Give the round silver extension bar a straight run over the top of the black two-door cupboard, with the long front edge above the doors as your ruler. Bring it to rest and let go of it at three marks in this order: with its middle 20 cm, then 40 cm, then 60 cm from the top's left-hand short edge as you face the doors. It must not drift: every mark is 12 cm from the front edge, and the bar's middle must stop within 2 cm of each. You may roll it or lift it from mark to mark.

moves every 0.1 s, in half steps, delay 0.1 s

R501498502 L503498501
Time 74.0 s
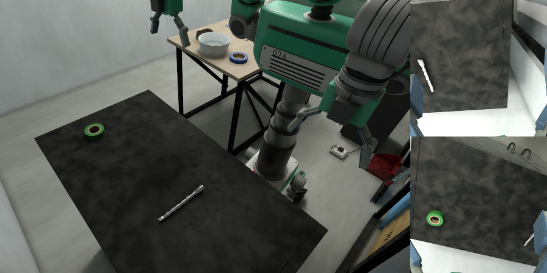C544 R477579438500600500576500435116e540505493 L560581332500600500576500435116e622515390

B504500494
B515500479
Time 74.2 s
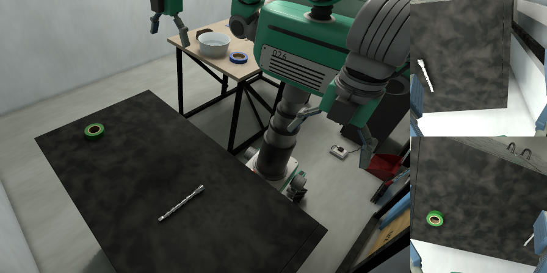C544 R477579438500600500576500435116e539505493 L560581332500600500576500435116e622515390

R500498500 L498498501 B526499464
B531499458
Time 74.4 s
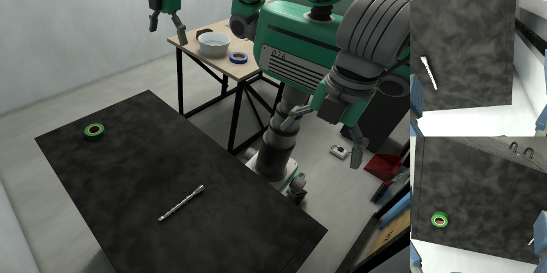C544 R473579441500600500572500431116e537505493 L550581331500600500573500431116e614515385

B526499464
B514500480
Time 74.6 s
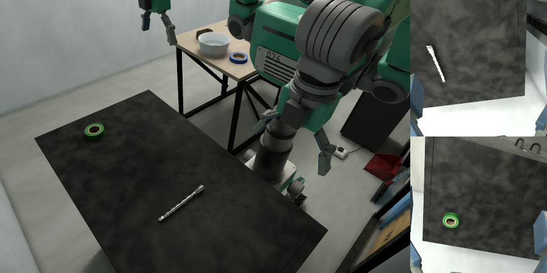C544 R467580443500600500569500428116e535505492 L539582329500600500569500428116e609515382

hold
hold
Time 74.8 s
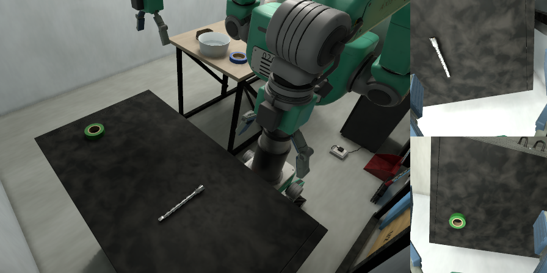C544 R464580444501600500567500426116e534505492 L533582329501600500568500426116e603515380

hold
hold
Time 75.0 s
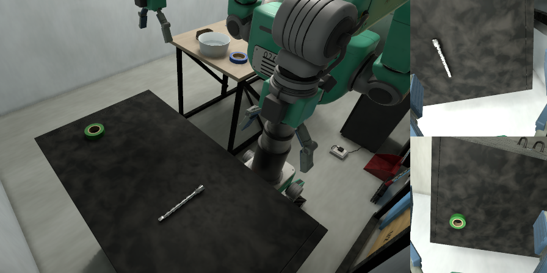C544 R466579445500600500567500426116e534505492 L535581330500600500568500426116e603515380

hold
hold
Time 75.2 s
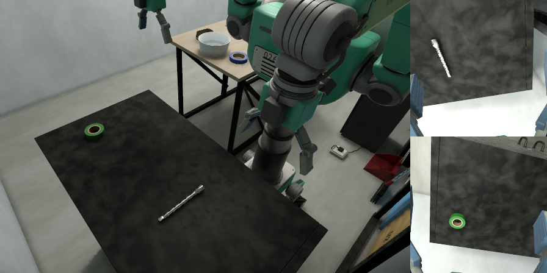C544 R465580445500600500567500426116e534505492 L535581329500600500568500426116e603515380

hold
hold
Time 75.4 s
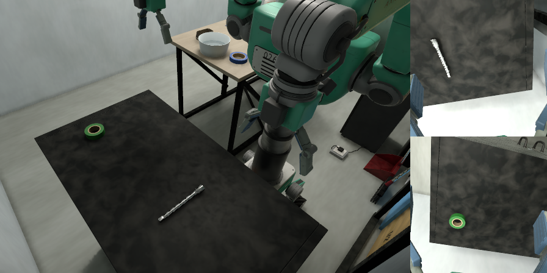C544 R466579445500600500567500426116e534505492 L535581330500600500568500426116e603515380

hold
L492510506500500500482
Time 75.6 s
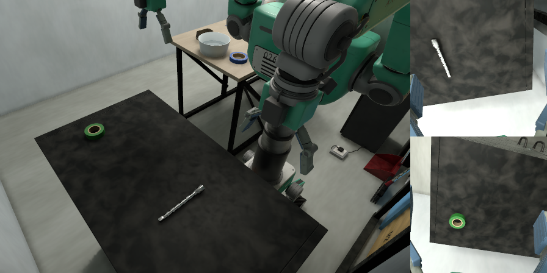C544 R465579445500600500567500426116e534505492 L535581330500600500568500426116e603515380

L481524510500500500465
L464544517
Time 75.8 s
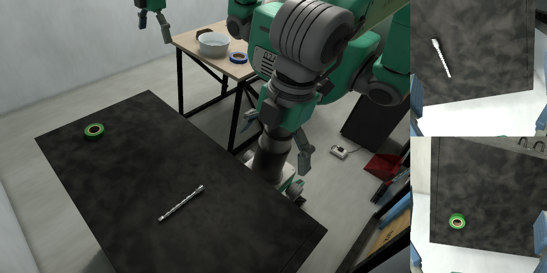C544 R466579445500600500567500426116e534505492 L534583330500600500568500426116e603516380

L450560521500500500460
L443572524500500500472
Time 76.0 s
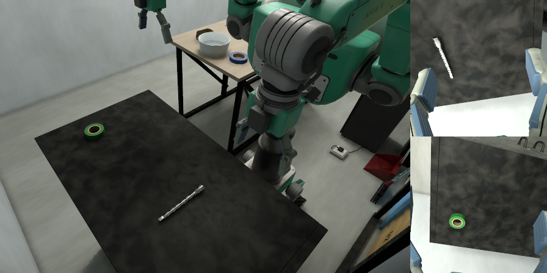C544 R465579445500600500567500426116e534505492 L528590333501600500568500426073e597519380

L439574526498498501474
L438574528
